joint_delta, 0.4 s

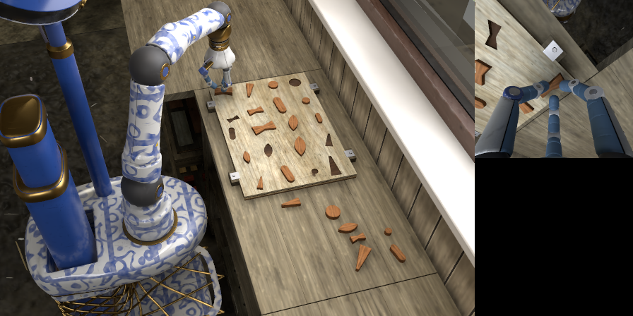R joints -53 14 -6 91 1 75 -58, 352 327 853, 1 -1 -100, -26 97 -1, 21, tips 0 -17 147, 17 9 147, -16 10 147. Torso joints 273. Base. Camera 90 -921 1943, 16 64 -75, 97 -25 0

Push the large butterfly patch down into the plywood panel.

R510509498491506503487484t500509500i493496500m507496500 B500500500
